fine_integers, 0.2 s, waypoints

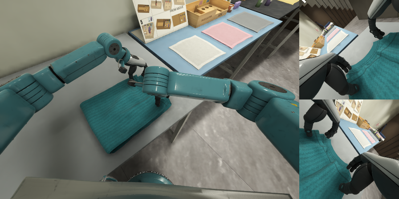R 468 -34 45, -7 3 -100, 86 -50 -8, 49, tips 15 15 124, 21 79 125, 4 79 125. L 598 83 39, -4 4 -100, -63 77 6, 50, tips 15 -14 124, 21 -79 125, 4 -79 125. Base. Head 3 56. Camera 162 4 493, 56 3 -83, 5 -100 0
46768,-3405,4544,-26712,-15324,679,4896,1523,1489,12410,2088,7873,12549,397,7897,12520,59843,8335,3904,10484,-29296,-815,4971,1458,-1431,12391,2099,-7914,12515,403,-7890,12501,0,0,0,547,9778

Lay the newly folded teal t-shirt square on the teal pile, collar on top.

46867,-3385,3745,-26643,-15290,617,4942,1535,1453,12413,2085,7894,12550,395,7903,12506,59843,8349,3404,10499,-29321,-945,4982,1472,-1394,12395,2095,-7882,12538,402,-7903,12501,3,3,-2,574,9768
